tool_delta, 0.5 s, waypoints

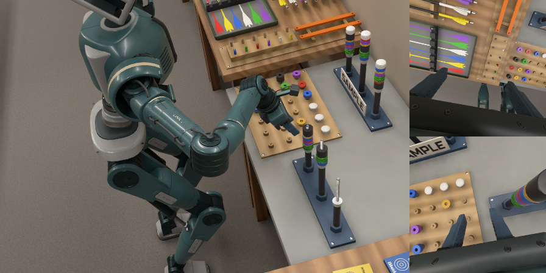R 80 1140 1101, 47 88 11, 21 1 -98, 44. L 27 873 1670, 0 100 0, 21 0 -98, 110. Base. Camera 2049, -11 72 69, 99 16 0

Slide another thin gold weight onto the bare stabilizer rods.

R523398584500500500500 L500500500500500500500
